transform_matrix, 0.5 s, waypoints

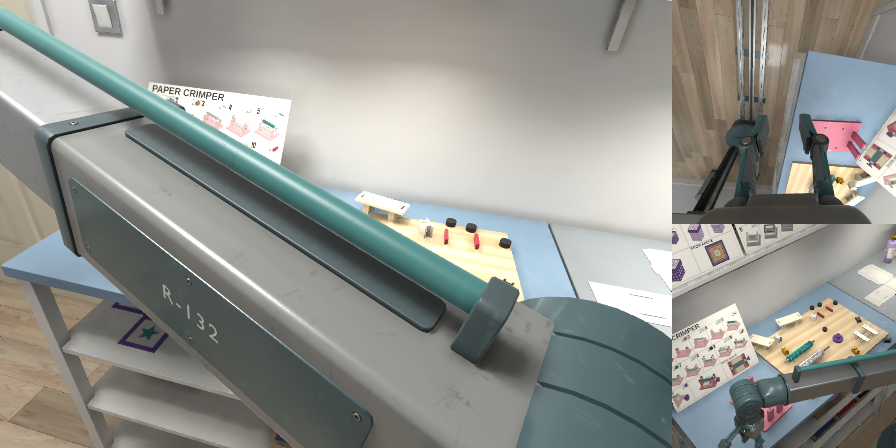R 830 -311 268, 0 0 -100, 17 -99 0, 39. Base. Camera 132 112 529, 17 -84 -52, -97 -23 5
matrix: 0.986 0.168 0.001 0.830 0.168 -0.986 0.001 -0.311 0.002 -0.001 -1.000 0.268; gripper: 0.039
base: 0.000 0.000 0.000

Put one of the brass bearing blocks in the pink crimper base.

matrix: 0.846 0.534 0.001 0.668 0.534 -0.846 0.003 -0.433 0.002 -0.002 -1.000 0.205
